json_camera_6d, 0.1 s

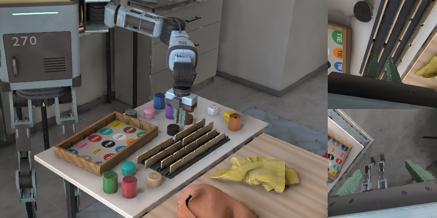R -626 -151 1666, -4 89 46, -97 8 -24, 110. L 62 48 1864, -4 88 47, 84 28 -46, 22. Base. Camera 1025, 3 -89 -46
{"right": {"position": [-0.626, -0.151, 1.666], "rotation": [0.251, 0.452, -0.856, -0.967, 0.085, -0.239], "gripper": 0.110}, "left": {"position": [0.062, 0.048, 1.864], "rotation": [0.538, -0.378, 0.753, 0.842, 0.280, -0.461], "gripper": 0.022}, "base": [0.000, 0.000, 0.000]}

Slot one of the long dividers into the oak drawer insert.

{"right": {"position": [-0.626, -0.151, 1.666], "rotation": [0.251, 0.452, -0.856, -0.967, 0.085, -0.239], "gripper": 0.110}, "left": {"position": [0.103, 0.069, 1.883], "rotation": [0.613, -0.351, 0.708, 0.790, 0.306, -0.532], "gripper": 0.022}, "base": [0.000, 0.000, 0.000]}
